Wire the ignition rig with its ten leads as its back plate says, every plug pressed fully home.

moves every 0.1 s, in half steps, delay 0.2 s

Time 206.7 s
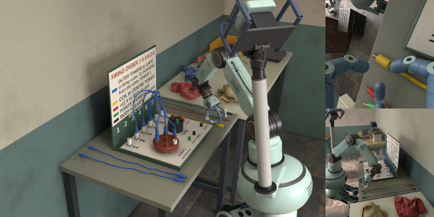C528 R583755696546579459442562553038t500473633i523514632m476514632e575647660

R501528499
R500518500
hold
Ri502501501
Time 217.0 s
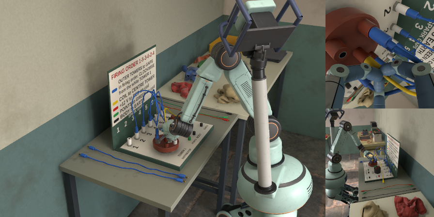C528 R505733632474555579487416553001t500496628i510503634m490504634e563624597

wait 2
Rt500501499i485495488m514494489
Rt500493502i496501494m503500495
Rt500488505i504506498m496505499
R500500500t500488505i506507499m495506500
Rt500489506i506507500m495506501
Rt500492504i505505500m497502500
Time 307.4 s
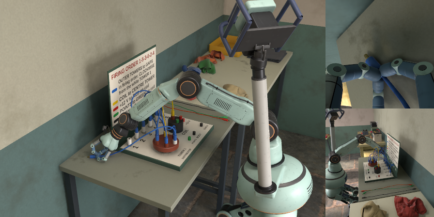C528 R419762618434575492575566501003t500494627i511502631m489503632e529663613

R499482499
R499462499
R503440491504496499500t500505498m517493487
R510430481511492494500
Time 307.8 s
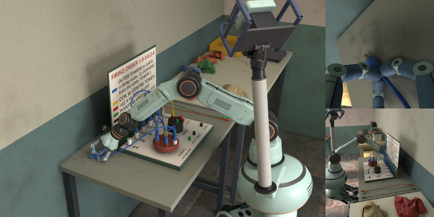C528 R419761618435575492575566501003t500494627i511503632m490503632e530662613

R514440472521486487500
R516458469532480481500
R521464470539474477500
R526462470542470474500
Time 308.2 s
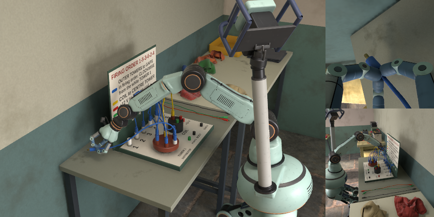C528 R420749615437577493577563508003t500494627i511503632m490503632e534654610

R534462480545468471500
R538460495545468471500
R541462506543466470500
R541468515541466467500
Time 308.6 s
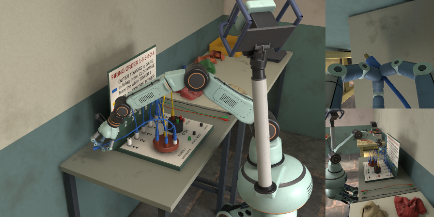C528 R426741609452587506581542540003t500494627i511503632m490503632e536650603

R541470523539466465500
R541470526539464465500
R541470526538464464500
R540470528536464463500
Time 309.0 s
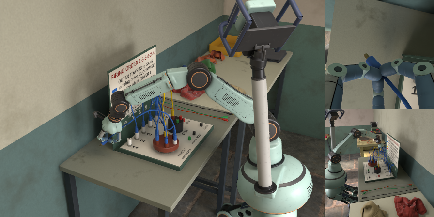C528 R435733611469592525574507567003t500494627i511503632m490503632e537647599

R539472529535464461500
R539472529533466460500
R540472533535466458500
R537478536532466458500
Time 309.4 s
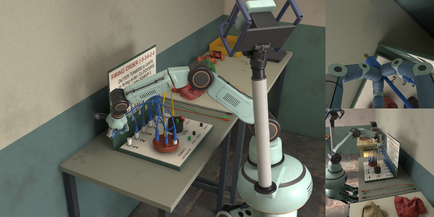C528 R446726619485588545546466582003t500494627i511503632m490503632e538646597

R536486546530468457500
R533496555529470459500
R528522549524478467500
R517550534514488483500
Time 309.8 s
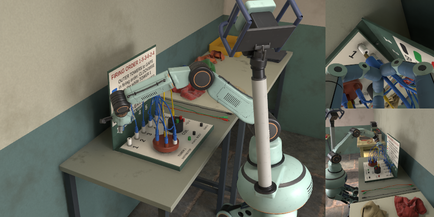C528 R454720628497577563510437577003t500494627i511503632m490503632e539646596

R507560518
R503552508
R501532501
hold
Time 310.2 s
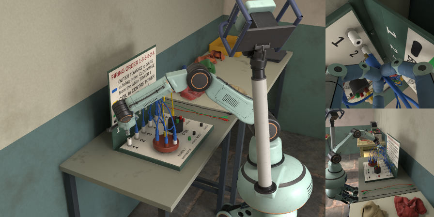C528 R459727636501570572491429570003t500494627i511503632m490503632e537648597

hold
R500500500
hold
R500506500500500503500
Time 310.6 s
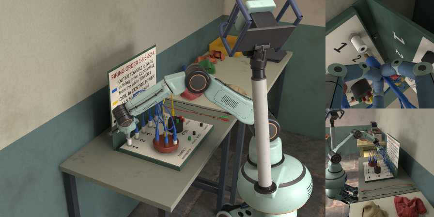C528 R459733636501570572491429570003t500494627i511503632m490503632e535650597

R501516499502500510500
R503518500503500511500
R503514503
R501508504
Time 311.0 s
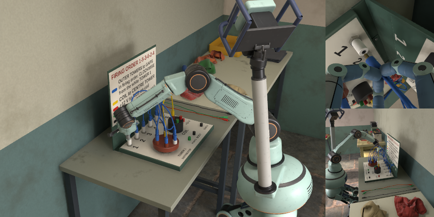C528 R459735636498569572495428569003t500494627i511503632m490503632e536650597

R503506506
R504506504
R504506504
R501504504
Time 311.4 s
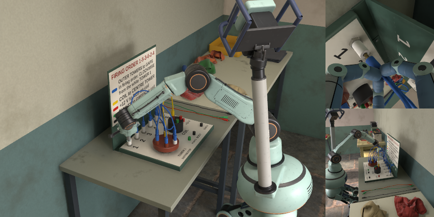C528 R459737637497569573496427569003t500494627i511503632m490503632e536649598

R501506501
R499508499
R500510497
R499508499
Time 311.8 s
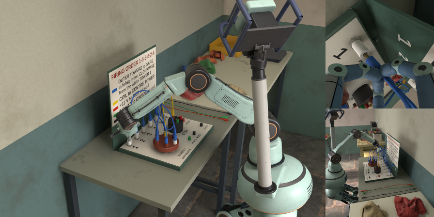C528 R460737638497569573496427569002t500494627i511503632m490503632e536649598

hold
hold
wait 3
R500510500
R500516500
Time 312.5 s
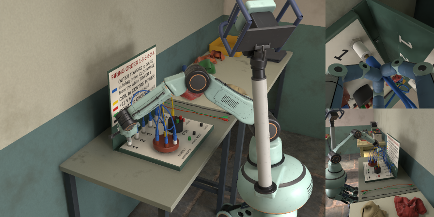C528 R459738637497569573496427569002t500494627i511503632m490503633e535650598

R500520500
R500518500
R500522500
R500526500
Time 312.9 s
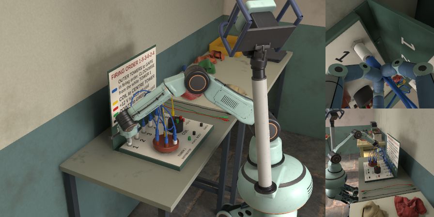C528 R459739637497569573496427568002t500495627i510504632m489504633e535651598

R499528501
R500526503
Ri483491488
hold
